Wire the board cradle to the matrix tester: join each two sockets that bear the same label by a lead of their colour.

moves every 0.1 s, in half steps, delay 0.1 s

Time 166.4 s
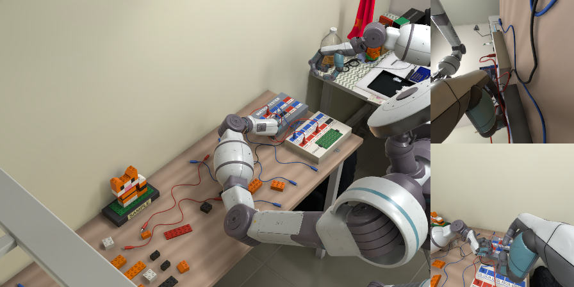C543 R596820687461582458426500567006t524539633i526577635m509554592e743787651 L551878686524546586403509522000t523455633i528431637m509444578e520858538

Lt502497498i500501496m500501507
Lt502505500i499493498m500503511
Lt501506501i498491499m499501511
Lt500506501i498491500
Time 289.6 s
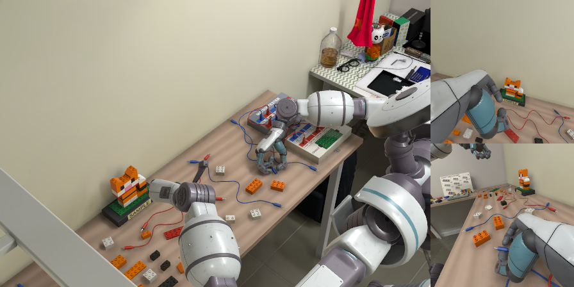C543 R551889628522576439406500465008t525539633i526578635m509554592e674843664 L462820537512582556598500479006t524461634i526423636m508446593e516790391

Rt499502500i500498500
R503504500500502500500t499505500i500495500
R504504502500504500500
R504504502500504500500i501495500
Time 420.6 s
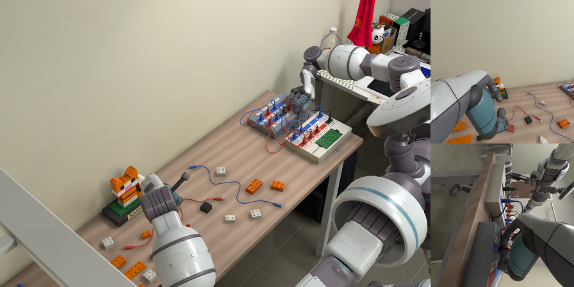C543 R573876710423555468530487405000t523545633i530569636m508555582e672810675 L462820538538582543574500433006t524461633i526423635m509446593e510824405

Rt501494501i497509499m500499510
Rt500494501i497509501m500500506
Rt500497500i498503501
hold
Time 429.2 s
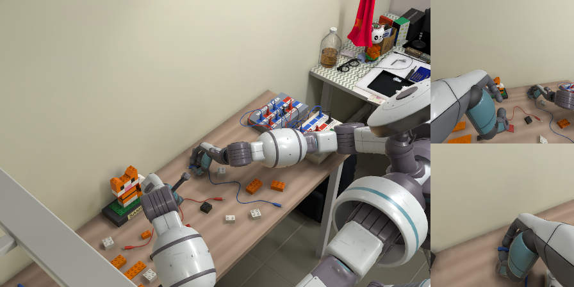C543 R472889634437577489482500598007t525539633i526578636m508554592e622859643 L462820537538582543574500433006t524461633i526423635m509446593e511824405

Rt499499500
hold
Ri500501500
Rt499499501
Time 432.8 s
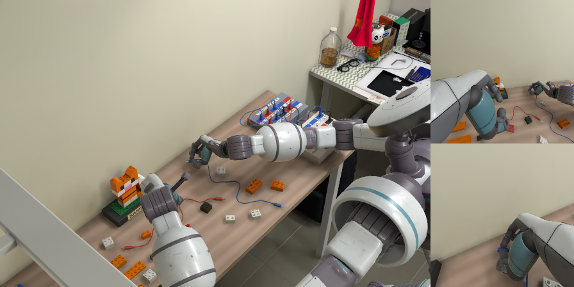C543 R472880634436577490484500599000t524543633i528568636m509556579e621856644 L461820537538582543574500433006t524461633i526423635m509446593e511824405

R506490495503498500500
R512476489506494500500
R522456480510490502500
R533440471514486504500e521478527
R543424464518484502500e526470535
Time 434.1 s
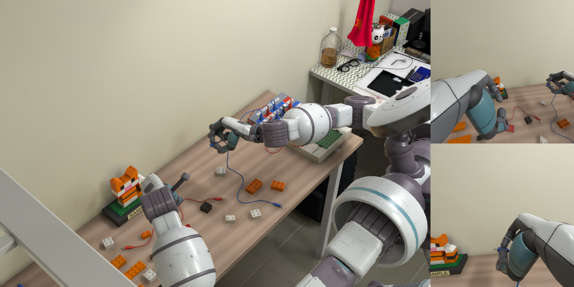C543 R495836614434575496455466583000t525543633i527568636m509556579e633837661 L461820538538582543574500433006t524461633i526423635m509446593e511824405

R549412459520478501500e514446528
R549410459521480503500e513444526
R550410460520480504500e513442526
R552410462520478504500e516442524
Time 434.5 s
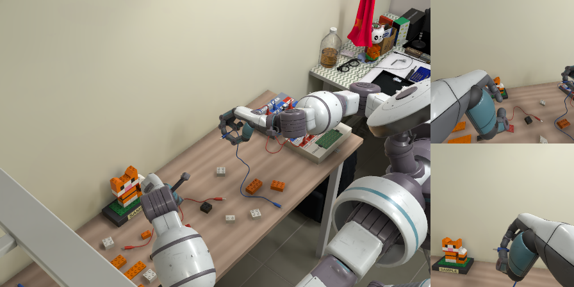C543 R506818605433575497445453569000t525543633i528568636m509556579e635826666 L461820538538582543574500433006t524461633i526423635m509446593e511824405

R553410463521478503500e516438524
R553410463521480503500e516432524
R553412466520480501500e516432521
R555410469518480502500e523430520
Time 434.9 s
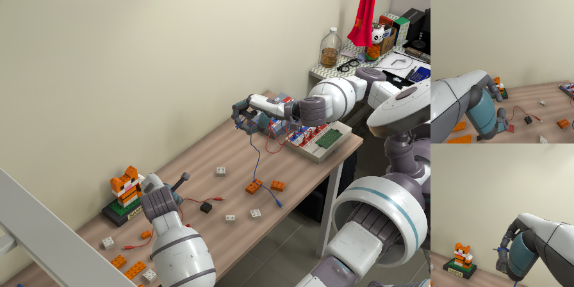C543 R517799598432573499437442552000t525543633i528568636m509556579e638812671 L462820538538582543574500433006t524461633i526423635m509446593e511824405

R557412470520478504500e534430520
R557410476521478503500e539426519
R555410480521478503500t502510496e543426515
R547408490520480504500e546432512
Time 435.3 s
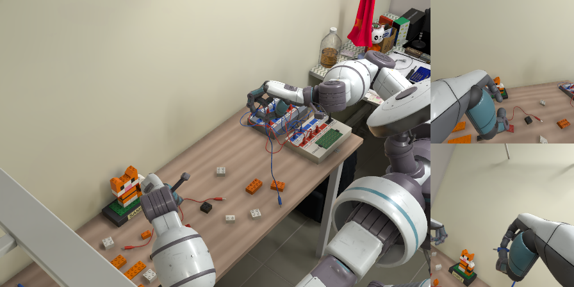C543 R528780592431572500432435533000t525543633i528568636m509556579e646797675 L462820538538582543574500433006t524461633i526423635m509446593e511824405

R535408500520480504500e553436511
R516418521521478503500
R498428542521478503500
R478448565520478504500
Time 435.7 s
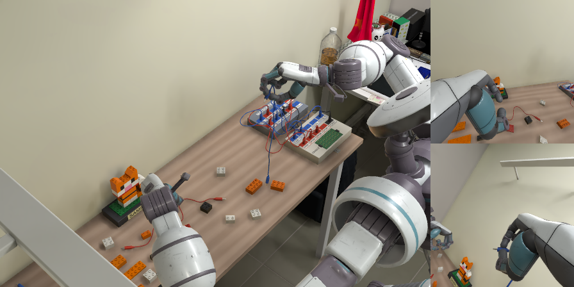C543 R534762593429570500430429511000t525544633i528569636m509556579e657786677 L462820537538582543574500433006t524461633i526423635m509446593e511824405

R464468583520478504500
R460492593520478504500e562510503
R464512594518480505500e559512500
R475530589517482504500
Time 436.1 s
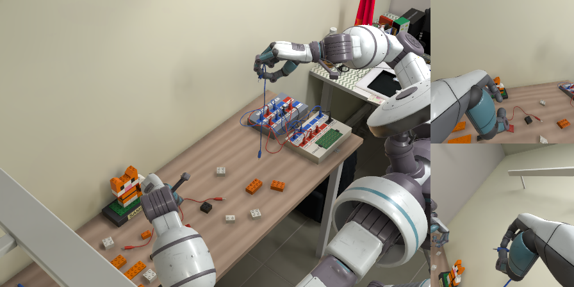C543 R528756610428569500431428490000t525544633i528569636m509556579e669787677 L461821538538582543574500433006t524461633i526423635m509446593e511824405

R488544583517482504500
R503560578520480504500
R516572574520480504500
R525572566518482502500
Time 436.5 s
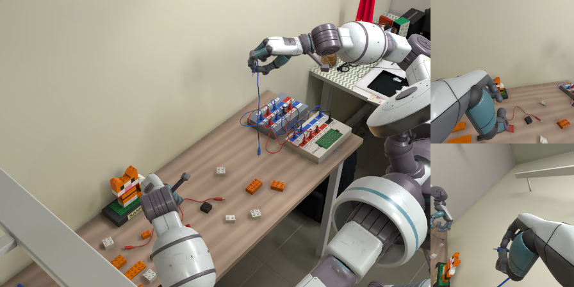C543 R527766627426567499436429470000t525544633i528569636m509556579e683790676 L461821537538582543574500433006t524461633i526423635m509446593e511824405

R527570559517482504500
R527570554518482502500
R528572553518482502500
R530574554518482502500
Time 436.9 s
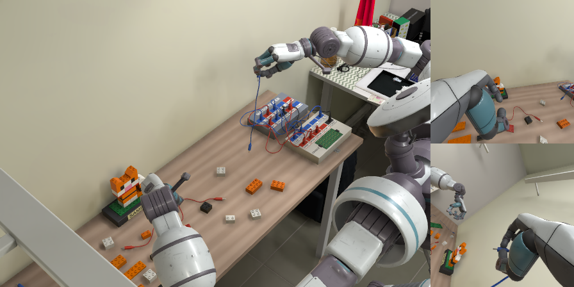C543 R532781639424565498443432454000t525544633i528569636m509556579e694798674 L462820537538582543574500433006t524461633i526423635m509446593e511824405

R532580560518480502500
R535582563521480503500e524560484
R535580566521478503500e522550486
R533578570521478503500
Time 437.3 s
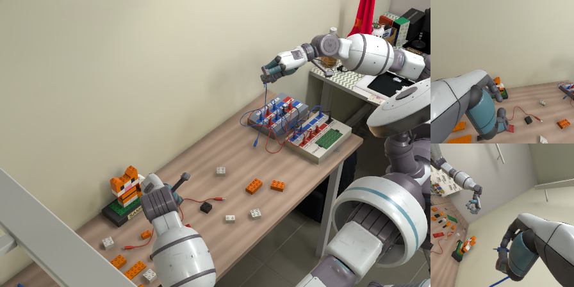C543 R540798652423564497452439438000t525544633i528569636m509556579e700811671 L461820538538582543574500433006t524461633i526423635m509446593e511824405

R532578571521480503500
R531576574523480501500
R531574577523480501500e495526494
R530574578523480501500e487522498
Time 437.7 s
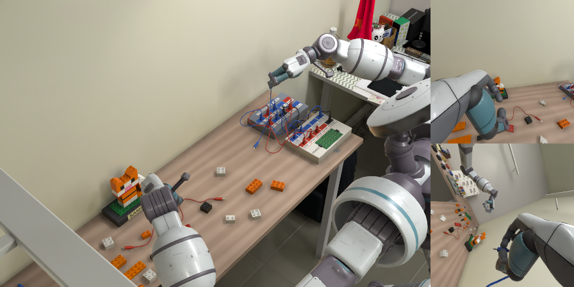C543 R547814667422562495464448423000t525544633i528569636m509556579e701819668 L461820538538582543574500433006t524461633i526423635m509446593e511824405

R528572579523480501500e483520499
R527572581521478500500e474520501
R525570582521478500500e466516504
R525570582521480500500e463514504
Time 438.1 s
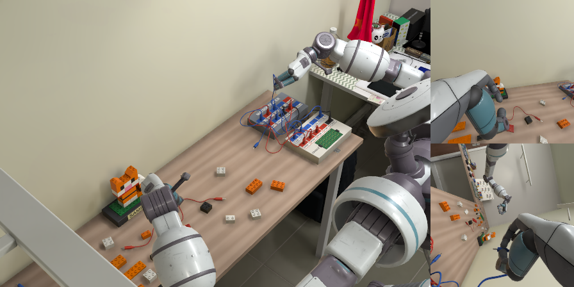C543 R553828684421561493477460411000t525544633i528569636m509556579e697824668 L462820537538582543574500433006t524461633i526423635m509446593e510824405

R524568583523480501500e459512505
R525568585523480501500e453508507
R524570583521480500500t500510496i501490495e446506508
R522566582521482500500
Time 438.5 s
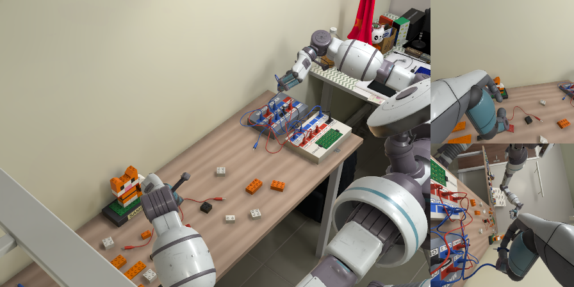C543 R559843702420560490492473404000t525544633i528569636m509556579e688826669 L462821537538582543574500433006t524461633i526423635m509446593e511824405

R520568573520484498500
R515568559517486498500
R509566540511490498500
R503564521509496498500e476508500
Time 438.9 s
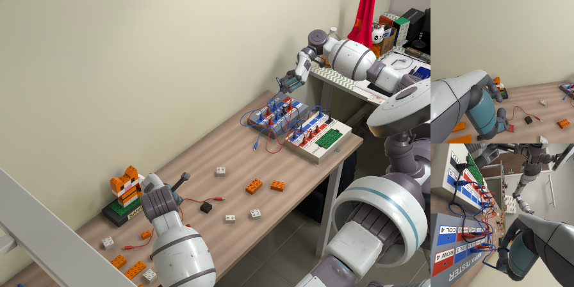C543 R563857716421560488503485401000t524544634i527569636m509556579e677828670 L461821538538582543574500433006t524461633i526423635m509446593e511824405

R501558507
R501546501503500497500
R500534500
R497522500t501507497i502493496
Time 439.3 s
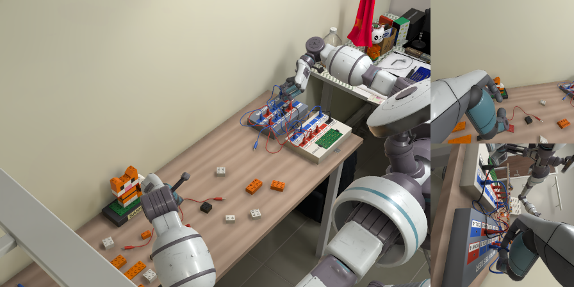C543 R563868717421560489505488401000t524544634i527569636m509556579e675831669 L462820537538582543574500433006t524461633i526423635m509446593e511824405

R500514500t500506498i501494497
R500506500t500507497i501493496
Ri501492496
R500500500t502509496i502491495
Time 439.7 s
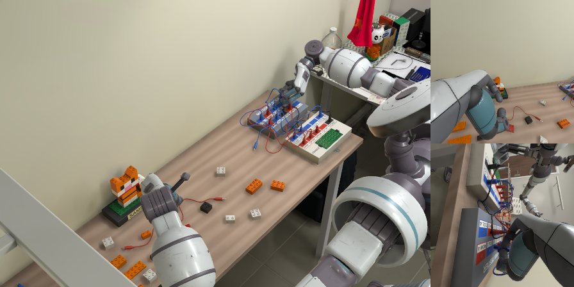C543 R563870717421561489504488401000t524544634i527569636m509556579e675831669 L461820537538582543574500433006t524461633i526423635m509446593e511824405

Rt501506497i501493497
Rt501505497i501494497
hold
R501502501
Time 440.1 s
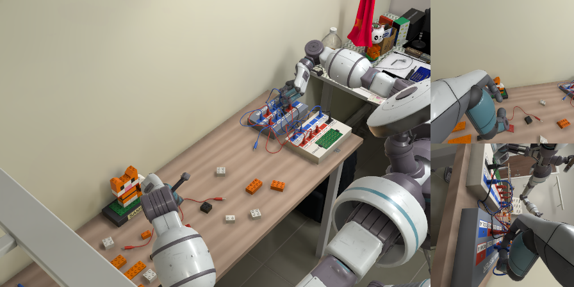C543 R563870717422561489504488401000t524544634i527568636m509556579e675831669 L461820537538582543574500433006t524461633i526423635m509446593e511824405

R504504504500500503500
R504508507498500504500
R504512507
R501512504t501507497
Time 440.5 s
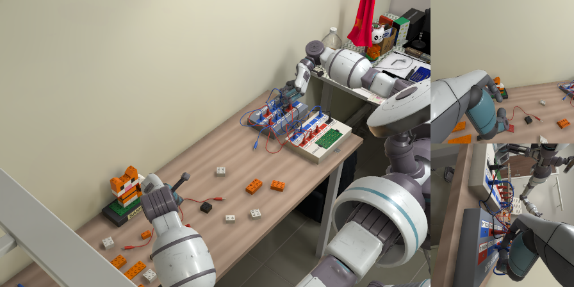C543 R564871718421560489504487401000t524544634i527568636m509556579e674832669 L462820537538582543574500433006t524461633i526423635m509446593e511824405

R501512501501500501500i502493496
R500510500t501508496i502492495
Rt501509496i502491495
Rt501510496i501490495
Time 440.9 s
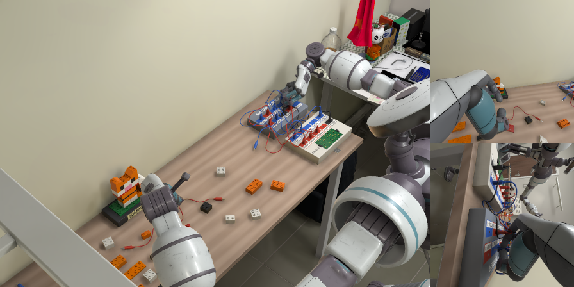C543 R564873718420559489505488401000t524544634i528568636m509556579e674833668 L462820537538582543574500433006t524461633i526423635m509446593e511824405

Rt501511495
hold
Ri502489494
hold
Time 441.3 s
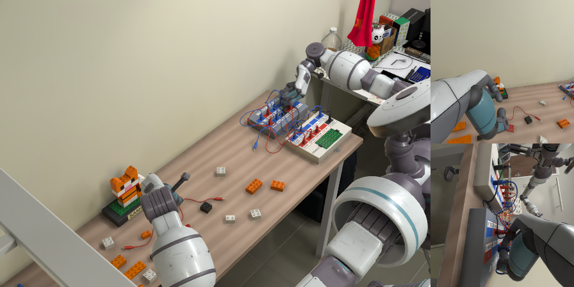C543 R564873718420559489504488401000t523544634i527568636m509556579e674833668 L462820537538582543574500433006t524461633i526423635m509446593e511824405

hold
hold
hold
hold
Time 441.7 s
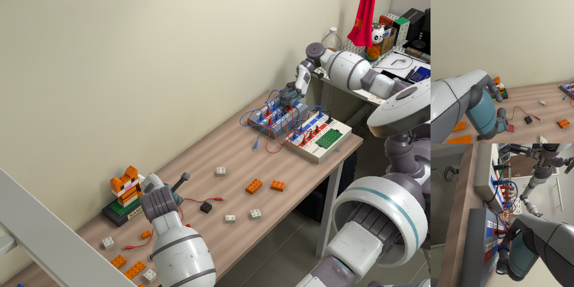C543 R564873718420559489504488401000t523544634i527568636m509556579e674833668 L462820537538582543574500433006t524461633i526423635m509446593e511824405

hold
Rt502515493i503486492
R499504501t503516492i504484491
R499508501i504484490
R499510501t503517492
R499512501
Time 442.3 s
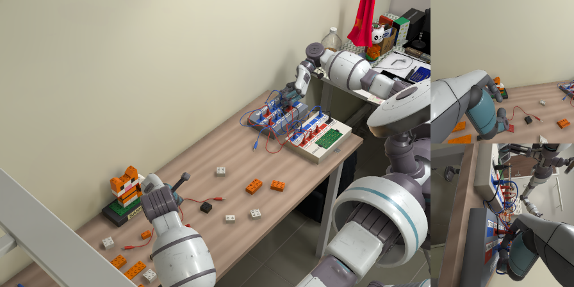C543 R564874719420559489504488401000t523544634i527568637m509556579e674833668 L462820537538582543574500433006t524461633i526423635m509446593e511824405

hold
hold
hold
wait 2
R499510501
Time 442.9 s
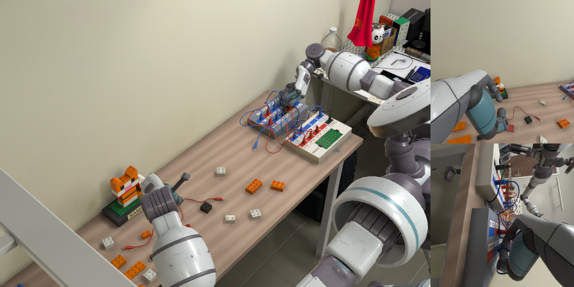C543 R564874719420559489504488401000t523544634i527569637m509556579e673833668 L462820537538582543574500433006t524461633i526423635m509446593e511824405

R499514501
R499520501
R497524503
R497526503
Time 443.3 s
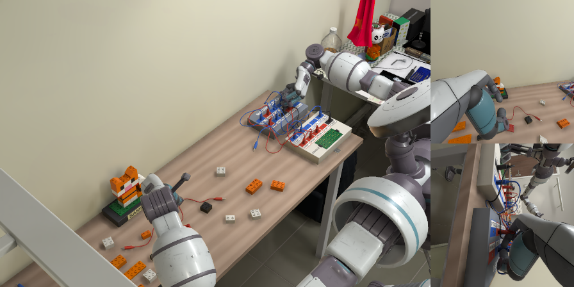C543 R564876719420559489504488401000t523545634i527569637m509556579e672834668 L462820537538582543574500433006t524461633i526423635m509446593e511824405

R497524503
R497524503
R497524503
hold
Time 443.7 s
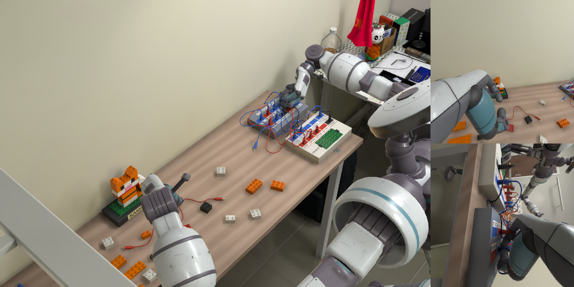C543 R564876719420559489504487401000t522545634i527569637m509556579e672834668 L462820537538582543574501433006t524461633i526423635m509446593e511824405

hold
hold
hold
R499510501e504496502
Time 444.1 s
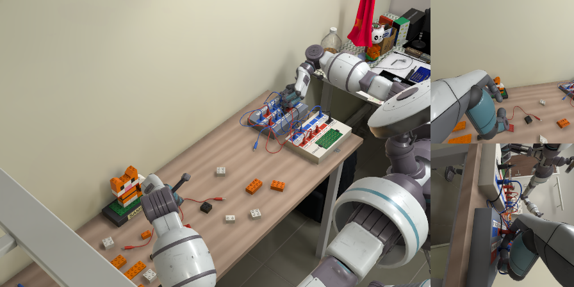C543 R564876719420560489504487401000t522545634i527569637m509556579e672834668 L462820537538582543574501433006t524461633i526423635m509446593e511824405

R500498500
R500496500t503511494i502489492m500499503
R500496500t502502498i500500497m500498509
R500496500t501495500i499507498m500500510
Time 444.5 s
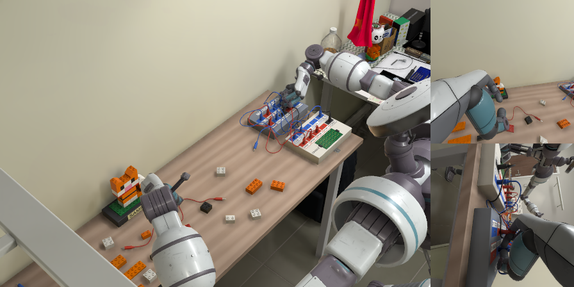C543 R564876719420560489504488401000t523545634i527570636m509554583e674833668 L461820538538582543574500433006t524461633i526423635m509446593e510824405

Rt501494500i499508499m500500504
Rt500494500i499508500m500499505
Rt500497500m500499505
Ri500500501
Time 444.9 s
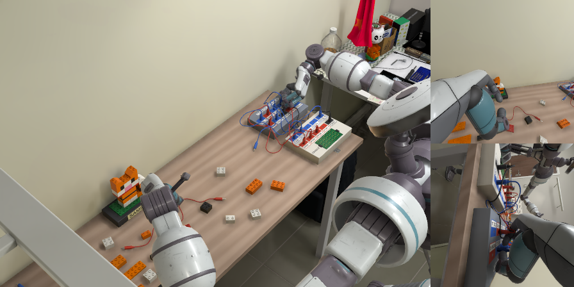C543 R564875719420559489504488401007t524539633i526579635m509553591e673833668 L461820538538582543574500433006t524461633i526423635m509446593e511824405

Rt500501500m500501502
Rt500501500i500498500
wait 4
R500496500
R503490500
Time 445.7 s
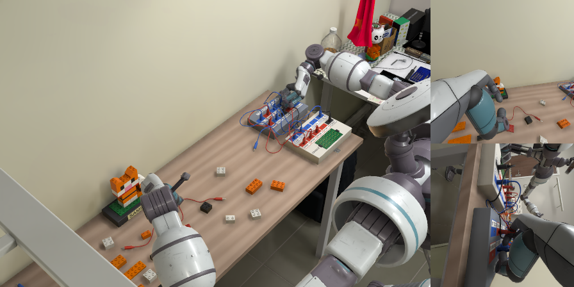C543 R564875719420559489505488401006t524539633i526577635m509554593e673833668 L461820538538582543574500433006t524461633i526423635m509446593e511824405

R506484500
R511478501
R518472502
R527468506t500498500i500502500
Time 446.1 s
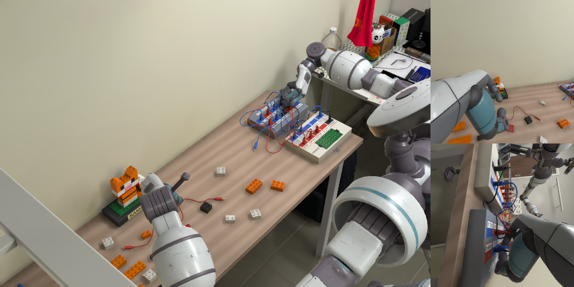C543 R566871719420559489505488401006t524539633i526577635m509554593e676832669 L461820538538582543574500433006t524461633i526423635m509446593e511824405

R531462504t500494500i499506500
R532456503499502499500t500495500
R528450499496506498500e542476505
R519446491493510495500
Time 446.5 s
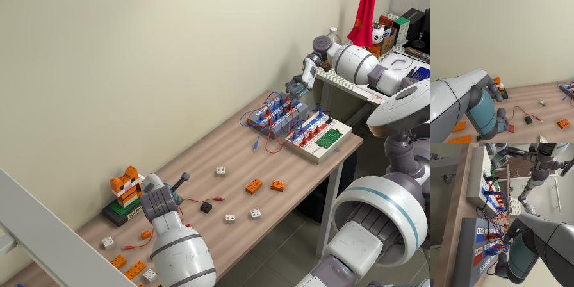C543 R572863720420560490503487401014t524534633i526583635m509554593e684828669 L461820538538582543574500433006t524461633i526423635m509446593e511824405

R505448482489518491500
R493452474486526488500
R486460470485528489500
R481464466485528489500
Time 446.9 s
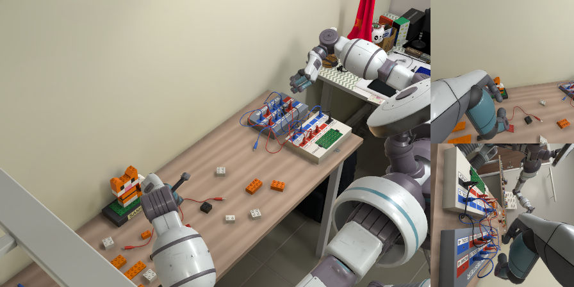C543 R573853716424565497487480403014t524534633i526583635m509554593e694824669 L461820538538582543574500433006t524461633i526423635m509446593e510824405

R477468462484530488500
R475472458484532488500
R474476456484530488500e539478495
R475480458485528489500e533474498
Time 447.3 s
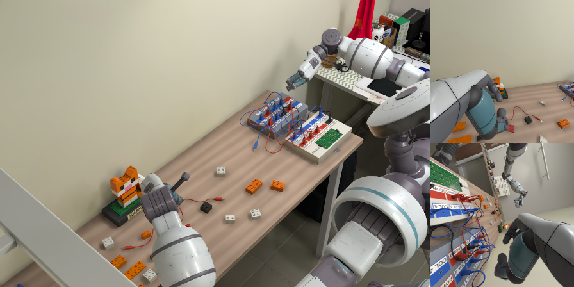C543 R568847708431572505464472411014t524534633i526583635m509554593e703821668 L461821538538582543574500433006t524461633i526423635m509446593e510824405

R474484456485530489500
R471486453484532488500
R469490453482532486500
R469492453484532488500
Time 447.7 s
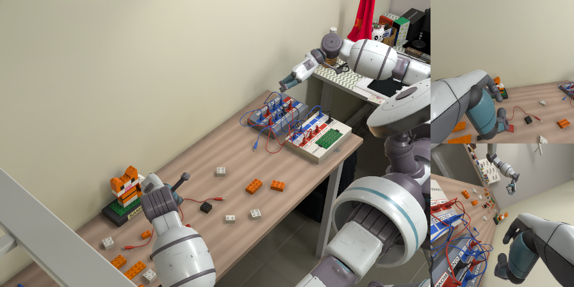C543 R563843699440579511442467425014t524534633i526583635m509554593e707816667 L462820538538582543574500433006t524461633i526423635m509446593e510824405

R470498454485530486500
R471498456485530486500
R470502454485530489500
R469504453485532489500e495476507
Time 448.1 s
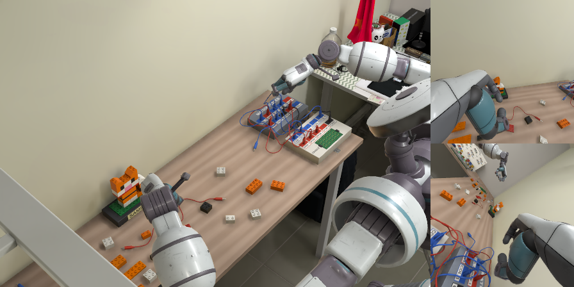C543 R557843690452586514424466444014t524534633i526583635m509554593e708813668 L462820537538582543574500433006t524461633i526423635m509446593e510824405

R469508453484532488500e488482508
R470508454485532486500e481488509
R471514456485530486500e478494509
R472516460485530486500
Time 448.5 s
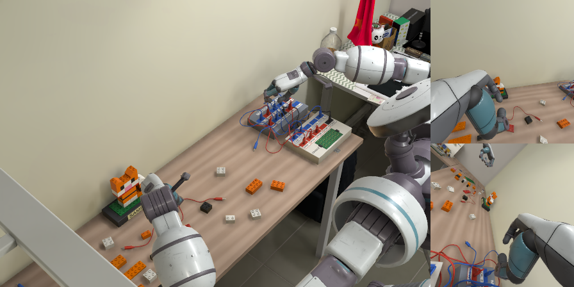C543 R551845680463592514411469467014t524534633i526583635m509554593e704810670 L462821537538582543574500433006t524461633i526423635m509446593e510824405

R474518462484530488500
R472522460484532488500
R475526463485532486500
R476528465485530486500
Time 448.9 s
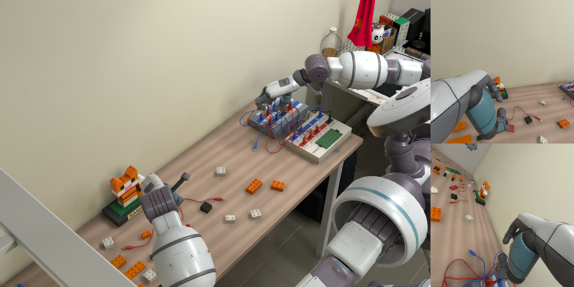C543 R546850672475596510403476491014t524534633i526583635m509554593e696812672 L462820538538582543574500433006t524461633i526423635m509446593e510824405

R478532469485530486500
R478536469485532486500
R480540472484532485500
R481542476484532485500
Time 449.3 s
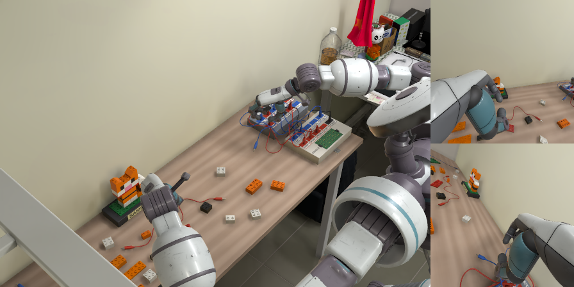C543 R541857665486599503402486516014t524534633i526583635m509554593e687817672 L462820538538582543574500433006t524461633i526423635m509446593e510824405

R485544481486528488500e460518501
R488546484488524489500e467516500
R491548490490520492500
R493550493493514495500
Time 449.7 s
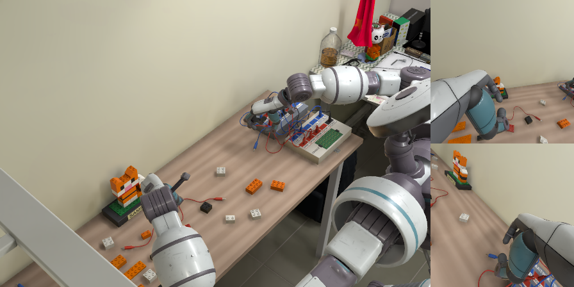C543 R539867660495600494407497536014t524534633i526583635m509554593e679821672 L461820537538582543574500433006t524461633i526423635m509446593e510824405

R497546497496508496500
R499538499
R499528499
R501520499
